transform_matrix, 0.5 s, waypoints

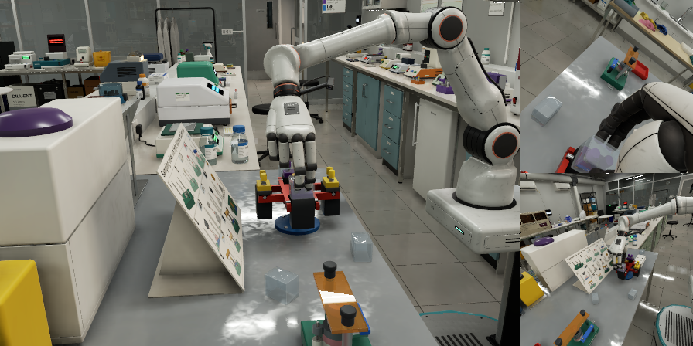R 632 163 1012, -2 0 -100, 7 100 -1, 34, tips 21 38 176, 34 93 178, 9 94 178, -14 60 80, -31 59 72. Base. Camera 839 1198 1374, -10 -94 -31, -99 11 -2
matrix: -0.997 0.070 -0.023 0.632 0.070 0.998 -0.004 0.163 0.023 -0.006 -1.000 1.012; gripper: 0.034; thumb: 0.021 0.038 0.176; index: 0.034 0.093 0.178; middle: 0.009 0.094 0.178; ring: -0.014 0.060 0.080; little: -0.031 0.059 0.072
base: 0.000 0.000 0.000

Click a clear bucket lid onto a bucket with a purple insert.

matrix: -0.997 0.070 -0.023 0.632 0.070 0.998 -0.004 0.163 0.022 -0.006 -1.000 1.008; gripper: 0.020; thumb: 0.022 0.049 0.174; index: 0.033 0.086 0.177; middle: 0.009 0.088 0.176; ring: -0.014 0.061 0.079; little: -0.030 0.059 0.072
